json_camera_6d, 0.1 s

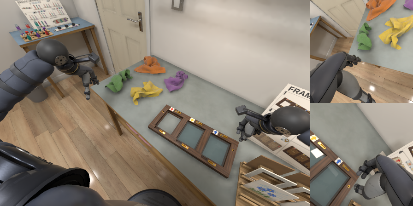R 359 135 529, -9 78 62, 42 -54 73, 20, tips 15 29 124, 24 64 125, 6 64 125, -10 40 66, -21 39 59. L -280 -63 571, 1 77 64, 6 64 -77, 96, tips 15 12 123, 21 -106 124, 4 -106 125, -13 -107 122, -28 -104 102. Base. Camera 614, 0 -66 -75
{"right": {"position": [0.359, 0.135, 0.529], "rotation": [-0.901, -0.330, 0.282, 0.424, -0.535, 0.730], "gripper": 0.020, "thumb": [0.015, 0.029, 0.124], "index": [0.024, 0.064, 0.125], "middle": [0.006, 0.064, 0.125], "ring": [-0.010, 0.040, 0.066], "little": [-0.021, 0.039, 0.059]}, "left": {"position": [-0.280, -0.063, 0.571], "rotation": [0.998, -0.045, 0.043, 0.061, 0.640, -0.766], "gripper": 0.096, "thumb": [0.015, 0.012, 0.123], "index": [0.021, -0.106, 0.124], "middle": [0.004, -0.106, 0.125], "ring": [-0.013, -0.107, 0.122], "little": [-0.028, -0.104, 0.102]}, "base": [0.000, 0.000, 0.000]}

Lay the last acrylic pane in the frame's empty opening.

{"right": {"position": [0.412, 0.138, 0.496], "rotation": [-0.926, -0.286, 0.247, 0.374, -0.598, 0.709], "gripper": 0.020, "thumb": [0.015, 0.029, 0.125], "index": [0.024, 0.064, 0.126], "middle": [0.006, 0.064, 0.125], "ring": [-0.010, 0.040, 0.066], "little": [-0.021, 0.039, 0.059]}, "left": {"position": [-0.280, -0.062, 0.571], "rotation": [0.998, -0.044, 0.043, 0.062, 0.641, -0.765], "gripper": 0.096, "thumb": [0.015, 0.012, 0.123], "index": [0.021, -0.106, 0.124], "middle": [0.004, -0.106, 0.125], "ring": [-0.013, -0.107, 0.122], "little": [-0.028, -0.104, 0.102]}, "base": [0.000, 0.000, 0.000]}
